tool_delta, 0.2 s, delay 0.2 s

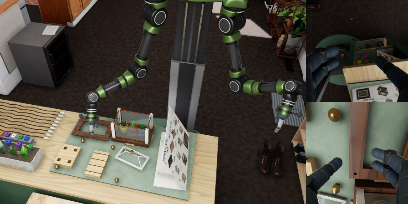R -375 1378 1176, -2 100 -1, 6 2 100, 48, tips 0 -33 145, 12 32 147, -12 32 147. L 703 1127 999, 0 100 0, -44 0 -90, 59, tips 0 39 145, 12 -38 147, -12 -38 147. Base. Camera 2301, 1 69 72, 100 -1 0

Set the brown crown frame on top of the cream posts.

R535505533499498517500t500500500i500500500m500500500 L500500500500500500501t500499500i500500500m500500500 B500500500
